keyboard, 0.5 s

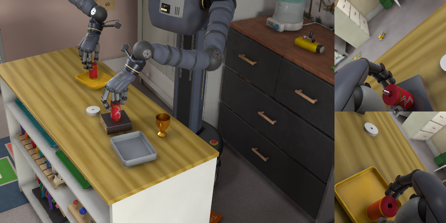R -296 893 1782, 0 100 0, -37 0 -93, 40, tips 15 21 124, 23 76 126, 6 76 125, -10 40 65, -21 39 59. L -156 860 1406, 0 100 0, 83 0 55, 40, tips 15 -21 124, 24 -76 125, 6 -76 125, -10 -40 65, -21 -39 59. Camera 960, 2 53 85, 100 -4 0

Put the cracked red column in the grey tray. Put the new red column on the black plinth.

R> f4 x12 thumb 0 3 0 index 0 -5 -1 middle 0 -8 0 ring 0 0 1 little -1 0 1 L> f5 x11 thumb 0 -3 0 index 0 7 0 middle 0 5 0 ring 0 0 1 little -1 0 1
